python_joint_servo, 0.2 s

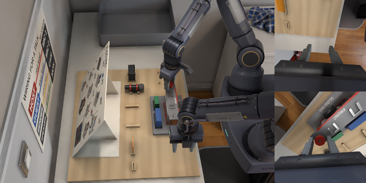R joints 17 30 37 113 -44 59 -94, 401 -156 136, -1 -1 -100, 63 77 -1, 39. L joints -3 14 6 110 -24 61 -68, 399 206 198, 0 0 -100, -100 0 0, 50. Torso joints 513. Base. Camera 596 826 1263, -3 -64 -77, -100 5 0
right.servo_j([0.299, 0.516, 0.653, 1.981, -0.777, 1.028, -1.637])
right.gripper.move(0.039)
left.servo_j([-0.055, 0.252, 0.105, 1.924, -0.426, 1.064, -1.190])
left.gripper.move(0.050)
torso.move(0.513)
base.move(0.000, 0.000, 0.000)

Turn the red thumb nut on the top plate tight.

right.servo_j([0.389, 0.552, 0.770, 1.984, -0.836, 1.063, -2.091])
left.servo_j([-0.055, 0.253, 0.104, 1.925, -0.427, 1.061, -1.190])
torso.move(0.514)
